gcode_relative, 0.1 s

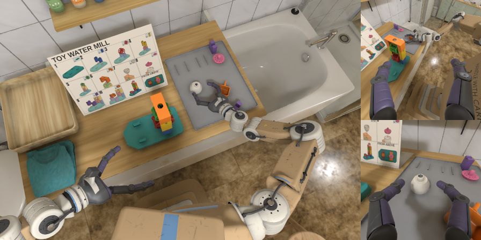R 548 -349 910, 92 25 -31, 26 -97 0, 69, tips 0 -43 146, 0 43 146. L 275 14 1215, 25 -82 -52, -89 -40 21, 126, tips 0 75 146, 0 -74 147. Base. Camera 141 -80 1880, 30 -12 -95, -37 -93 0

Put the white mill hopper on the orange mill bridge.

T1 G91 G1 X1.1 Y0.5 Z-0.2 A0.0 B0.0 C0.0 S70.0
